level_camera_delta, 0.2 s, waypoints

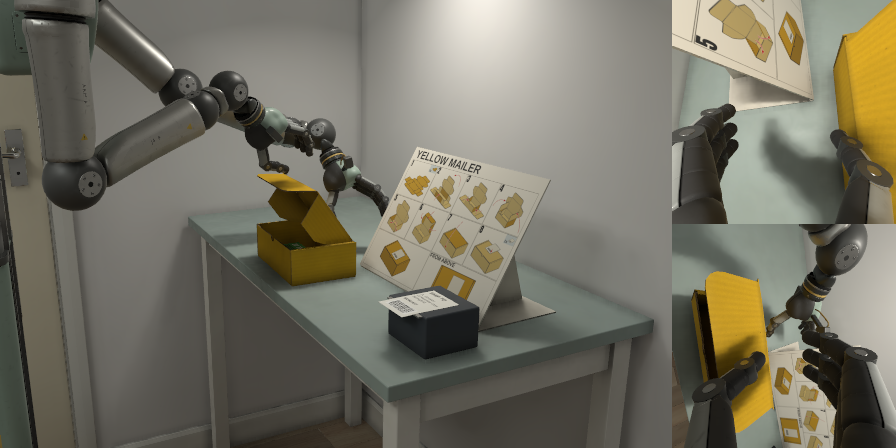R -95 268 1525, 49 66 57, 66 -71 26, 42, tips 0 -31 145, 23 29 147, 0 29 147, -23 29 146. L 58 432 1621, 42 80 -44, -90 29 -33, 109, tips 0 64 145, 23 -62 147, 0 -62 147, -23 -63 147. Base. Camera 526, 0 27 96, 100 0 0

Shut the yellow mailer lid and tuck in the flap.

R490516495497499499499t500500500i500500500m500501500r500500499 L500500500500500500501t500501500i500500500m500500500r500500501 B500500500
